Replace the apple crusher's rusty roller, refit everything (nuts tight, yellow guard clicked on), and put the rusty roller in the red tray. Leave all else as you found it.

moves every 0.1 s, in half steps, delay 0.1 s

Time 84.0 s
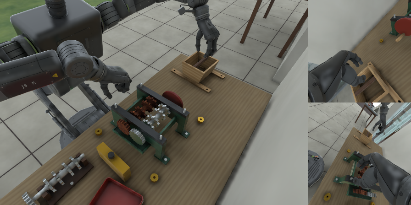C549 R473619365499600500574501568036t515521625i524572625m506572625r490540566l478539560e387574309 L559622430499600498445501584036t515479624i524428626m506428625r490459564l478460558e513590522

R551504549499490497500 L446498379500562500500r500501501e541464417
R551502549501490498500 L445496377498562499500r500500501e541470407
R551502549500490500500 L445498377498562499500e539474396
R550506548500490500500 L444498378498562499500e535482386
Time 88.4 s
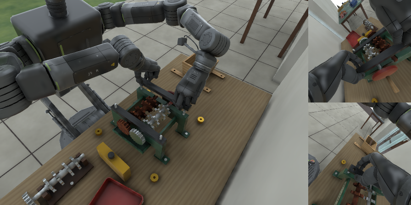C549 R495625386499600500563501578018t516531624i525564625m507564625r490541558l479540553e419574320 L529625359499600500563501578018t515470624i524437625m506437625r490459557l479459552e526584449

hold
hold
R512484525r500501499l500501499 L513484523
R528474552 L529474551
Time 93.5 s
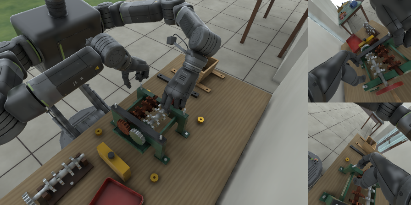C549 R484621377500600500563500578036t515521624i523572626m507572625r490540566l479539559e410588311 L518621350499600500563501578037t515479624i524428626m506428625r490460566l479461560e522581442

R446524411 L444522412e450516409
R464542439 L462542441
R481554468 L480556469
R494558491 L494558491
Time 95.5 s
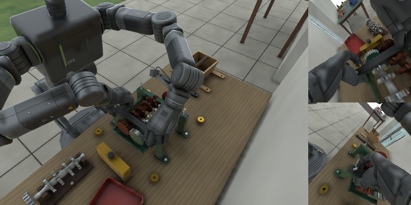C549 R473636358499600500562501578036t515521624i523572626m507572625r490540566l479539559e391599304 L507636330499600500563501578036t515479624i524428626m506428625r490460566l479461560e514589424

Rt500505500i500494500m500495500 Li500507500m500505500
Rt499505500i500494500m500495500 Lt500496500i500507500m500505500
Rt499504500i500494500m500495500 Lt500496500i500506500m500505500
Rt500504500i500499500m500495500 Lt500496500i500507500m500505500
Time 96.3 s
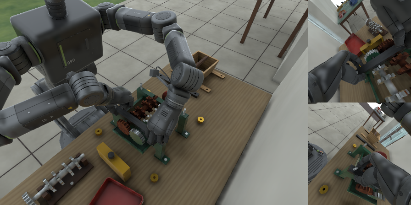C549 R473636358499600500562501578019t515530624i524563626m506564625r490540565l479539558e391599304 L506636330499600500563501578020t515473625i524438626m506438625r490460566l479461559e514589424

R499490502m499485493r500500497l501501497 L499490504t504466486i497518493m499514493l501500497
R501478503t504532486i497481493m499484493r500500497l501500497 L499478504t504466486i496519493m499515493r500500497
R501464503 L499464504r500500497l501499497
R499458504r500500497l500500498 L499458504
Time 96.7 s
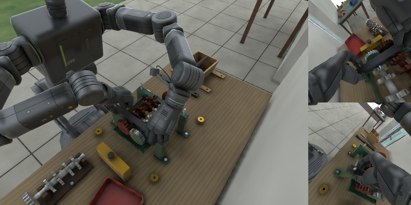C549 R473634358499600500562501578018t515530624i524563626m506563625r490540562l480539555e392598304 L507634330499600500563501578018t515471624i524438626m505438625r490460562l479461556e514588424

R498458503 L498458503r500500497l500500498e488478492
R498458503r500501497l500501498 L501456503i498520492l500500498
R499466504 L501464503
R499476504 L499480504r500499498l500499498
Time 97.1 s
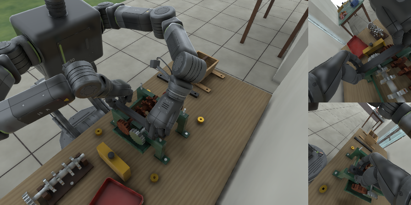C549 R473627358500600500562501578018t515530624i524563626m506563625r490541559l479540553e392595305 L507627330499600500563501578018t515471624i524438626m505438625r490460559l479460554e513584424

R501488503r499501498l500501499 L499490502
hold
Lt503466486r500499498l500499499
Rr500501499l500501499
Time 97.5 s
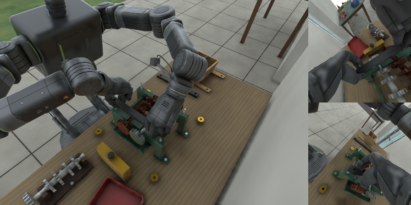C549 R473625358499600500562501578018t515530624i524563626m506563625r490542557l479541552e392594305 L507625330499600500563501578018t515471624i524439626m505438625r490459558l479459552e512583423

hold
Lr499498499
R498496503
L499496504
hold
R499496504
hold
R503494507 L503494507
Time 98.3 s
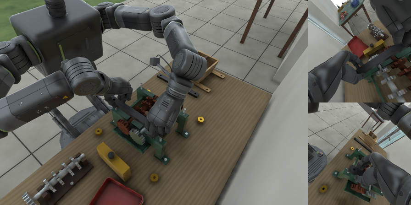C549 R473625358499600500563501578018t515530624i524563626m506563625r490542556l478542551e392594305 L506625330499600500562501578018t515471624i524439626m505438625r490457556l478459551e512583424

R513484523 L515484524
R529474546 L529474546
R546476579e573474520 L547476580e542486567
R555486604e590472531 L557486606e553490593
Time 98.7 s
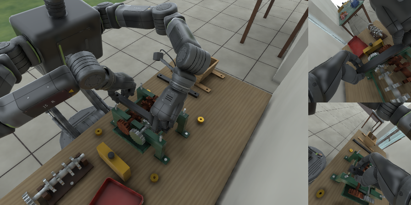C549 R476623363499600500562501578018t515530624i524563626m506563625r490542556l478542551e397593306 L510623335499600500562501578018t515471624i524439626m505438625r490457556l478459551e515582427

R560494619e600472541 L561494621e553496608
R562496623e604474550 L560496622e545502609
R560498622e602476559 L560498622e536506604
R558496621e601478568 L561498621e526508604
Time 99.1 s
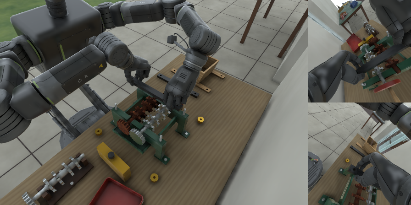C549 R490622388499600499562501578018t515530624i524563626m506563625r490542556l478542551e420586317 L523622361499600499562501578018t515471624i524439626m505438625r490457556l478459551e526581453

R558496621e596480576 L560496619e520510603
R560498619e591482583 L560498619e513512595
R553508611e580490582 L556506610e508518585
R548522597e569502577 L550522598e505522575
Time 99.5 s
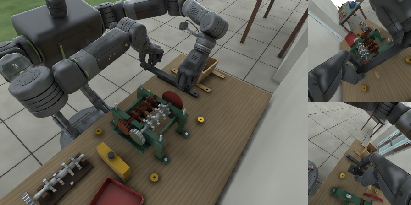C549 R500622408499600499562501578018t515530624i524563626m506563625r490542556l478542551e434582328 L534622381499600499562501578018t515471624i524439626m505438625r490457556l478459551e529583469

R536548575e552520559 L536550575e504530558
R526576554e541538542 L528578552e504538541
R518602531e528552523 L516604530e505546525
R509618516e521566512 L509616516e504550512
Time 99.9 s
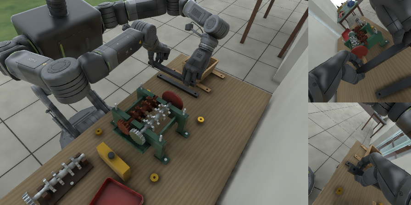C549 R508634422499600499562501578018t515530624i524563626m506563625r490542556l478542551e445585340 L541634395499600499562501578018t515471624i525439626m505438625r490457556l478459551e529588482

R503620509e516588506 L505618511501500498500e504550505
R502612508e511604505 L503610509e504548501
R501586506e506594506 L503582507e502536497
R499560504e501566506 L502556504
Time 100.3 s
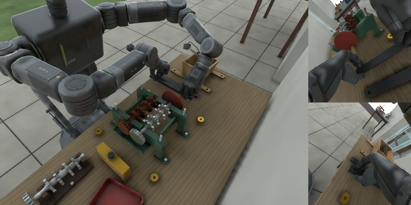C549 R509657425499600500563501578018t515530624i524563626m506563625r490542556l478542551e449600342 L543657397499600500562501578018t515471624i524439626m505438625r490457556l478459551e530598484

R499536502e498544506 L499532502
R497524501e498534503 L497522501
R496512499 L497510501
hold
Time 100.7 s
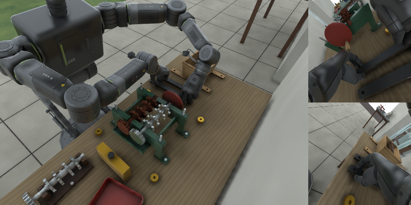C549 R510665425499600500562501578018t515530624i524563626m506563625r490542556l478542551e448612343 L543665398499600500562501578018t515471624i524439626m505438625r490457556l478459551e530602483

hold
Rt503525491i497485495m499488495 L498498499t502474490i497515494m500511495
Rt501509498i499495499m500496499 Lt500491498i499505499m500504499
Rt500499500i500501500m500501500 L498496499t500501500i500499500m500499500
Rt500499500i501501500m500501500 Lt500501500i500499500m500499500
Rt500498500i500502500m500502500 Lt500501500i500498500m500498500
R498494499t500498500i500502500m500502500 Lt500502500i500498500m500498500
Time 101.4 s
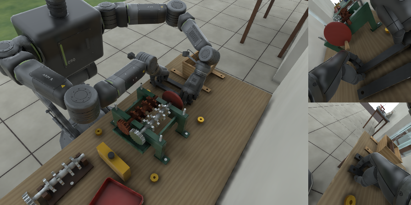C549 R509664425499600500562501578022t514528624i524565626m506565625r490542556l478542551e448612343 L543664398499600500562501578022t515474625i525437626m505437625r490457556l478459551e530602483

R498472499t501495500i500506500m500505500r500499501l500499501 L497490501t500505500i500493500m500494500r500501501l500501501
R498442499t501490500i500510500m500510500r500497503 L496482499t500507499i500491499m500492499r500501502l500501504
R497408501r500498506l501498505 L496472499t500504500i499493499m501493500r500502506l500501503
R497384501t500494500l500499504e503430499 L497468501t500501500r500501504l501501506
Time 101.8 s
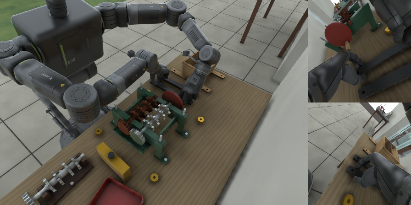C549 R510658425499600500562501578037t515521625i524573626m506573626r490540558l478541552e449607343 L543663398499600500562501578035t515479624i524429626m505430625r490458558l478460553e530601483

R497370498i500502499l500499503e499404502 L497462501l501501504
R494370491r500500502l501498503e489392498 L497458501r500502503l501501504
R491386474r500500502l501499503e481404492 L497452501r500502503
R484406456r500500502e472436477 L498448499r500501503
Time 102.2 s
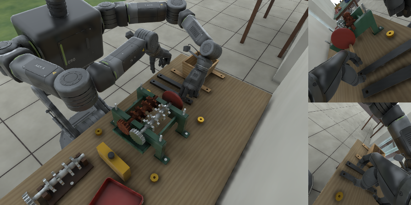C549 R509637424500600499562501578044t515517625i524576625m506576626r490540562l478539556e448593343 L543657398499600500562501578037t515479624i524427625m506428625r490460562l478461558e530599484

R477434429r500500502e459470453 L497444498
R470456408r500500502l500500501 L497442498r500499501
R465478387l500500501 L496442499r500499501
R461490375 L497442501r500499501
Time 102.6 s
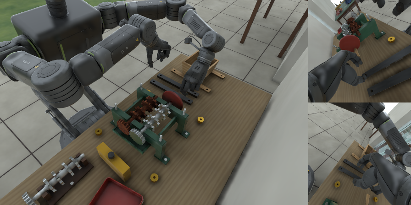C549 R505622409500600500563500578044t515517625i524576625m506576626r490540565l479539559e437585331 L543645398499600500562501578037t515479624i524427625m506428625r490460565l479461559e530594484

R460498370 L497444501
R460498370 L497442501r500500501e498472492
R460500370 L497446501
R459498371 L497448501
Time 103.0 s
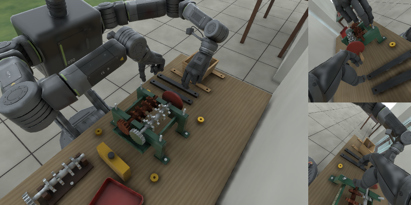C549 R498621384500600500563500578044t515517625i524576625m506576626r490540566l479539559e422590317 L543635398499600500562501578037t515479624i524427625m506428625r490460566l479461559e529589484

R459502374 L497456501
R463508383 L497460501
R475526418 L498468499
R485540454 L497472501
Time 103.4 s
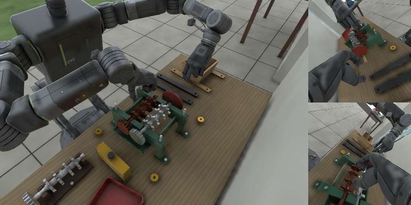C549 R492622363500600500562500578044t515517625i524576625m506576626r490540566l479539559e411595311 L543627398499600500562501578037t515479624i524427625m506428625r490460566l479461559e529587484

R494532484 L497484501
R497514498
hold
hold
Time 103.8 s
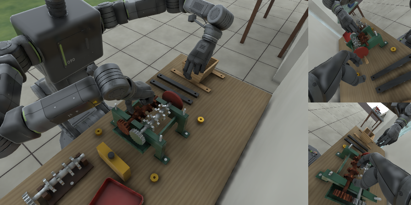C549 R490628357499600500562501578044t515517625i524576625m506576626r490540566l479539559e408599309 L543624398499600500562500578037t515479624i524427625m506428625r490460566l479461559e529586483

hold
hold
R498498499
R498498496 L495498497
hold
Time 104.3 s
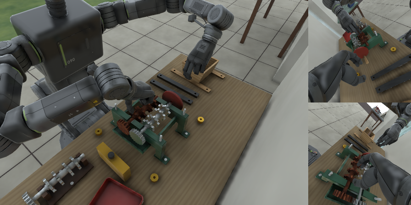C549 R490628357499600500562501578044t515517625i524576625m506576626r490540566l479539559e408599309 L543624398499600500562500578037t515479624i524427625m506428625r490460566l479461559e529586483

hold
hold
R496514502501500498500e497504498
R493530503e491512496
R493538503
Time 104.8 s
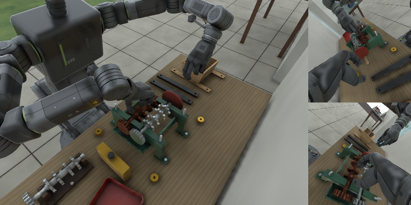C549 R490629356500600500562500578044t515517625i524576625m506576626r490540566l479539559e407599309 L543624397499600500562500578037t515479624i524427625m506428625r490460566l479461559e529586483

R496532502
R497522501
hold
hold
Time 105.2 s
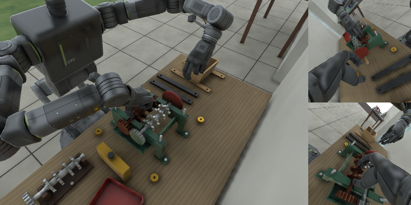C549 R489636357500600500562500578044t515517625i524576625m506575625r490540566l479539559e406602308 L543624397499600500562500578037t515479624i524427625m506428625r490460566l479461559e529586483

hold
Rt500503500i500498500m500497500
Rt500506500i500495500m500495500
Rm500495500
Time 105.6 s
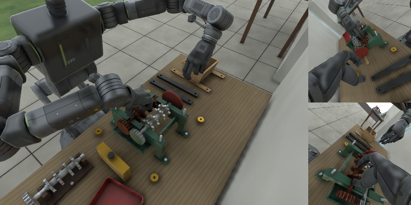C549 R489636357500600500562500578041t515518625i524575625m506574625r490540566l479539559e406602308 L543624397499600500562500578037t515479624i524427625m506428625r490460566l479461559e529586483

Rt500505500i500496500m500495500
Rt500500499i500496500m500500499
Rt500501499i499500500m500499499
Rt501512497i499496499m500494498r500500499
Rt502524494i499490498m500488497r500500497l501501498
Rt503532490i499485496m499484495
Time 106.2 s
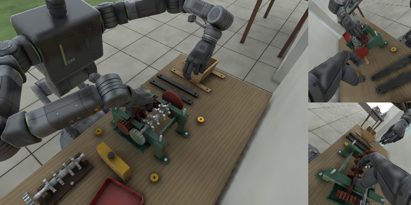C549 R489636357500600500562500578033t515523624i524571625m506571625r490540565l479539559e406602308 L543624397499600500562500578037t515479624i524427625m506428625r490460566l479461559e529586483

Rt503530490r500500497l501501497
R497496501i498485496m499484494r500500497
R497486501t503530490l500500498
R498472499r500500497l500500498
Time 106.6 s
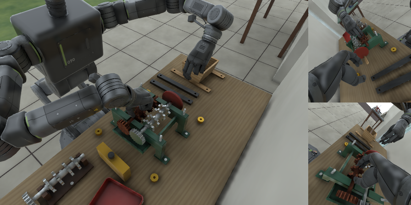C549 R489636357500600500562500578031t515524624i524570625m506570625r490540561l479540555e406602308 L543624397499600500562500578037t515479624i524427625m506428625r490460566l479461559e529586483

R498458499
R497446501r500501497l500501498
R496422502
R496406499t502530490r500501498l500501498e508456506
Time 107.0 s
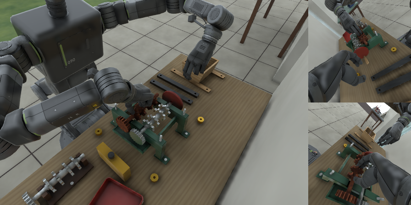C549 R489630356499600500562500578031t515524624i524571625m506570625r490541559l479540553e406600308 L543624397499600500562500578037t515479624i524427625m506428625r490460566l479461559e529586483

R492408487e502458504
R483426467e487470498
R466452432r499501499l500501499e462490489
R451474400e442502483 L496496499
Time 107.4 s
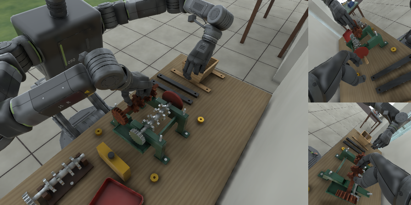C549 R488615353500600500562500578031t515524624i524571625m506570625r490541557l478541552e406593309 L543624397499600500562501578037t515479624i524427625m506428625r490460566l479461559e529586483

R443492380e433512482
R441496376r500502499e438514485
R440494378e445512489
R440494378e450508493
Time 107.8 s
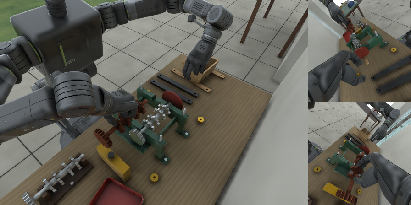C549 R477614329500600500563500578031t515524624i524571625m506570625r490543556l478542551e395594305 L543624397499600500562500578037t515479624i524427625m506428625r490460566l479461559e529586483

R443496380498500499500e462504496
R446504379498498496500e468508498
R454516382496496492500e474512499
R460530387491494489500e482512498
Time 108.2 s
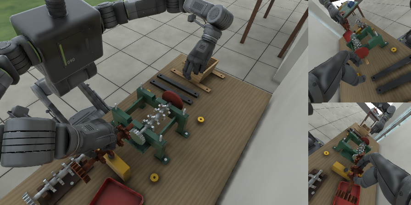C549 R466617303503600500562499579031t515524624i524571625m506570625r490543556l478542551e385597304 L543624397499600500562500578037t515479624i524427625m506428625r490460566l479461559e529586483

R468544390487492484500e484516499
R475556394483490479500e486526500
R478564396481490475500e491528499
R483566400481490475500e500528500
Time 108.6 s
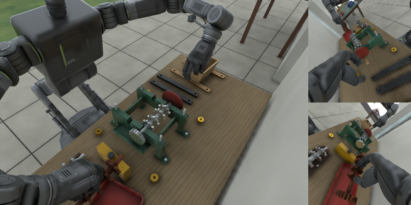C549 R462627283514599492558499582031t515524624i524571625m506570625r490543556l478542551e382600303 L543624397499600500562500578037t515479624i524427625m506428625r490460566l479461559e529586483

R486558413483490479500e509522501
R490544436485492483500e512520501
R495518468491494489500e509510501
R497500491e507502500
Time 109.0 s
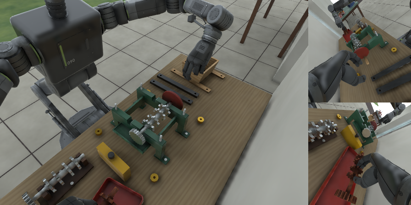C549 R460639266528594483552500585031t516524624i524571625m506570625r490543556l478542551e382605304 L543624397499600500562500578037t515479624i524427625m506428625r490460566l479461559e529586483

Re506500502
R499488504498500499500t500529490
hold
R499492504
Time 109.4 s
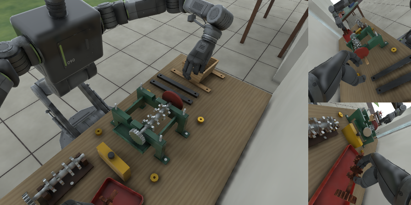C549 R460639265529594482552500586031t516524624i524571625m506570625r490543556l478542551e382606304 L542624397499600500562500578037t515479624i524427625m506428625r490460566l479461559e529586483

R501502506
R504520508501498498500
R509538508
R512548508501498498500e511520502
